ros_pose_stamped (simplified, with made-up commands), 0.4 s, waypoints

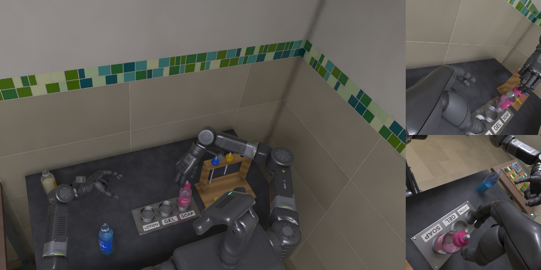R 450 -77 196, 0 -2 -100, -38 93 -2, 46, tips 15 14 124, 24 75 125, 6 75 125, -10 42 58, -22 41 52. L 485 205 230, -30 -82 -49, -94 35 -1, 80, tips 15 1 124, 24 -94 126, 6 -94 125, -10 -40 66, -21 -39 59. Base. Camera -320 356 1382, 60 -36 -71, -39 -91 13
right_pose: {position: {x: 0.4500, y: -0.0772, z: 0.1958}, orientation: {x: 0.191, y: -0.982, z: 0.008, w: 0.000}}
right_gripper: {position: 0.0457}
right_thumb: {thumb_x: 0.0148, thumb_y: 0.0142, thumb_z: 0.1240}
right_index: {index_x: 0.0243, index_y: 0.0749, index_z: 0.1251}
right_middle: {middle_x: 0.0064, middle_y: 0.0748, middle_z: 0.1252}
right_ring: {ring_x: -0.0098, ring_y: 0.0422, ring_z: 0.0577}
right_little: {little_x: -0.0220, little_y: 0.0410, little_z: 0.0522}
left_pose: {position: {x: 0.4851, y: 0.2050, z: 0.2296}, orientation: {x: 0.491, y: -0.711, z: 0.291, w: 0.411}}
left_gripper: {position: 0.0800}
left_thumb: {thumb_x: 0.0154, thumb_y: 0.0009, thumb_z: 0.1243}
left_index: {index_x: 0.0236, index_y: -0.0941, index_z: 0.1255}
left_middle: {middle_x: 0.0059, middle_y: -0.0941, middle_z: 0.1252}
left_ring: {ring_x: -0.0097, ring_y: -0.0399, ring_z: 0.0658}
left_little: {little_x: -0.0213, little_y: -0.0390, little_z: 0.0593}
base: {forward: 0.0000, left: 0.0000, turn_left: 0.000}

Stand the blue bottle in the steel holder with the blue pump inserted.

right_pose: {position: {x: 0.4781, y: -0.1628, z: 0.2661}, orientation: {x: 0.133, y: -0.991, z: 0.005, w: 0.001}}
right_gripper: {position: 0.0484}
right_thumb: {thumb_x: 0.0148, thumb_y: 0.0152, thumb_z: 0.1240}
right_index: {index_x: 0.0236, index_y: 0.0787, index_z: 0.1257}
right_middle: {middle_x: 0.0064, middle_y: 0.0784, middle_z: 0.1251}
right_ring: {ring_x: -0.0098, ring_y: 0.0400, ring_z: 0.0660}
right_little: {little_x: -0.0209, little_y: 0.0387, little_z: 0.0594}
left_pose: {position: {x: 0.4258, y: 0.3169, z: 0.1572}, orientation: {x: 0.396, y: -0.778, z: 0.221, w: 0.434}}
left_gripper: {position: 0.0799}
left_thumb: {thumb_x: 0.0154, thumb_y: 0.0008, thumb_z: 0.1243}
left_index: {index_x: 0.0236, index_y: -0.0943, index_z: 0.1255}
left_middle: {middle_x: 0.0058, middle_y: -0.0943, middle_z: 0.1252}
left_ring: {ring_x: -0.0097, ring_y: -0.0398, ring_z: 0.0658}
left_little: {little_x: -0.0208, little_y: -0.0391, little_z: 0.0585}
